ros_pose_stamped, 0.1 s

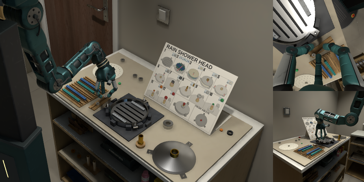R 393 -138 95, -10 2 -99, -14 99 4, 29, tips 0 -23 152, 20 11 153, -20 11 152. Base. Camera -820 -784 1171, 74 29 -61, 39 -92 3
pose: {position: {x: 0.3927, y: -0.1383, z: 0.0952}, orientation: {x: 0.072, y: -0.996, z: -0.016, w: 0.049}}
gripper: {position: 0.0290}
thumb: {thumb_x: 0.0000, thumb_y: -0.0231, thumb_z: 0.1524}
index: {index_x: 0.0196, index_y: 0.0113, index_z: 0.1528}
middle: {middle_x: -0.0197, middle_y: 0.0114, middle_z: 0.1523}
base: {forward: 0.0000, left: 0.0000, turn_left: 0.000}

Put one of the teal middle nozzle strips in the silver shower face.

pose: {position: {x: 0.4175, y: -0.0941, z: 0.0951}, orientation: {x: 0.072, y: -0.997, z: -0.013, w: 0.034}}
gripper: {position: 0.0292}
index: {index_x: 0.0200, index_y: 0.0110, index_z: 0.1527}
middle: {middle_x: -0.0191, middle_y: 0.0105, middle_z: 0.1523}
